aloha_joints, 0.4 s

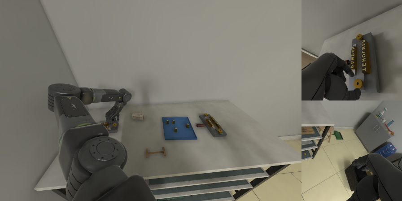R joints 18 78 29 128 -94 103 -147, 318 -387 312, 1 0 -100, 100 0 1, 96, tips 15 -12 123, 21 106 124, 4 106 125, -13 107 122, -28 104 102. L joints 62 105 -85 91 -93 102 -15, 120 653 63, -1 0 -100, 100 -3 -1, 17, tips 15 -24 124, 15 -69 126, 6 -43 74, -10 -40 66, -22 -39 60. Torso joints 315. Base. Head 56 32. Camera 52 75 577, 47 70 -54, 82 -57 -2
[1.086, 1.825, -1.490, 1.591, -1.622, 1.786, -0.266, 0.17, 0.015, -0.024, 0.124, 0.015, -0.069, 0.126, 0.006, -0.043, 0.074, -0.010, -0.040, 0.066, -0.022, -0.039, 0.060, 0.319, 1.364, 0.512, 2.237, -1.633, 1.805, -2.572, 1.00, 0.015, -0.012, 0.123, 0.021, 0.106, 0.124, 0.004, 0.106, 0.125, -0.013, 0.107, 0.122, -0.028, 0.104, 0.102, 0.315, 0.000, 0.000, 0.000, 0.969, 0.561]

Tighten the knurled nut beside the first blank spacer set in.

[1.075, 1.812, -1.509, 1.581, -1.620, 1.756, -0.264, 0.17, 0.015, -0.025, 0.124, 0.015, -0.068, 0.126, 0.006, -0.044, 0.074, -0.010, -0.040, 0.065, -0.021, -0.040, 0.059, 0.319, 1.365, 0.512, 2.237, -1.633, 1.805, -2.572, 1.00, 0.015, -0.012, 0.123, 0.021, 0.106, 0.124, 0.004, 0.106, 0.125, -0.013, 0.107, 0.122, -0.028, 0.104, 0.102, 0.315, 0.000, 0.000, 0.000, 0.969, 0.561]
